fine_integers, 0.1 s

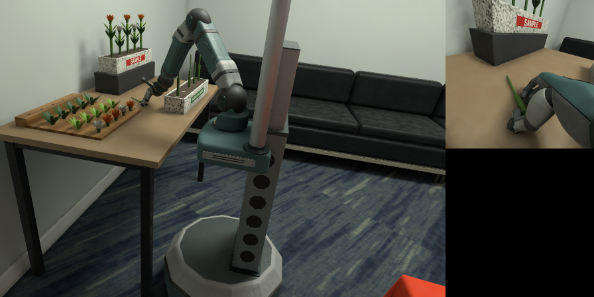R 571 -348 758, 52 15 -84, 29 -96 1, 16, tips 17 25 107, 17 69 108, 7 44 74. Base. Camera -68 1117 1281, 11 -90 -43, -98 -18 11
57144,-34789,75817,-29111,-4411,-8657,1593,1674,2521,10655,1696,6872,10805,658,4355,7384,0,0,0

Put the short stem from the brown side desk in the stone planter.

57141,-34824,75822,-29114,-4417,-8671,835,1708,2956,10601,1744,6301,10799,658,4357,7396,1,-1,0
